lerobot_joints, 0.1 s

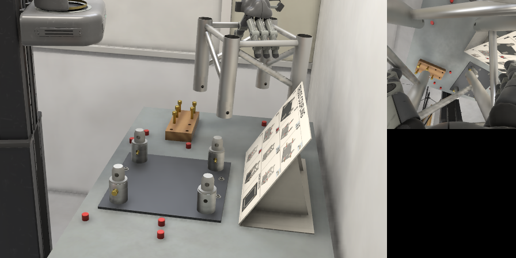R joints -11 45 13 90 -32 59 94, 627 188 322, -3 -8 -100, 19 -98 7, 152, tips 0 -118 157, 30 118 160, 0 118 161, -30 120 160. Torso joints 984. Base. Camera 238 -1446 775, 12 91 -41, 99 -11 4
{"j1.pos": -10.8, "j2.pos": 44.7, "j3.pos": 12.9, "j4.pos": 89.7, "j5.pos": -32.1, "j6.pos": 58.9, "j7.pos": 94.3, "grip.pos": 100, "thumb_x.pos": 0.0, "thumb_y.pos": -118.0, "thumb_z.pos": 157.0, "index_x.pos": 30.3, "index_y.pos": 117.7, "index_z.pos": 160.5, "middle_x.pos": 0.0, "middle_y.pos": 117.6, "middle_z.pos": 160.5, "ring_x.pos": -30.3, "ring_y.pos": 119.6, "ring_z.pos": 159.8, "t1.pos": 984.2, "forward.pos": 0.0, "left.pos": 0.0, "turn_left.pos": 0.0}

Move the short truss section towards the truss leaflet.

{"j1.pos": -13.1, "j2.pos": 50.2, "j3.pos": 10.8, "j4.pos": 83.2, "j5.pos": -31.3, "j6.pos": 59.0, "j7.pos": 101.6, "grip.pos": 100, "thumb_x.pos": 0.0, "thumb_y.pos": -125.7, "thumb_z.pos": 149.3, "index_x.pos": 30.3, "index_y.pos": 127.3, "index_z.pos": 151.7, "middle_x.pos": 0.0, "middle_y.pos": 126.5, "middle_z.pos": 152.5, "ring_x.pos": -30.3, "ring_y.pos": 126.6, "ring_z.pos": 152.8, "t1.pos": 985.1, "forward.pos": 0.1, "left.pos": 0.0, "turn_left.pos": 0.0}
